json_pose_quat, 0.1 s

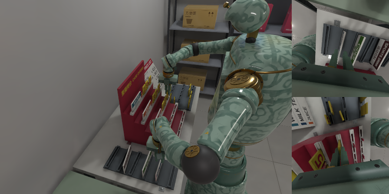R 419 -90 180, 0 0 -100, -100 -8 0, 5. L 311 344 97, 0 0 -100, 100 8 0, 16. Base. Camera 138 834 824, 35 -74 -58, -91 -40 -3
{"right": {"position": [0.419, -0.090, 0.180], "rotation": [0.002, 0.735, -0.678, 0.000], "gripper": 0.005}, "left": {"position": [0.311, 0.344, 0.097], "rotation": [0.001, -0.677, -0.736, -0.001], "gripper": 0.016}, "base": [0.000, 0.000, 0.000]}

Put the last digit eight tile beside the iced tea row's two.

{"right": {"position": [0.420, -0.090, 0.172], "gripper": 0.000}}
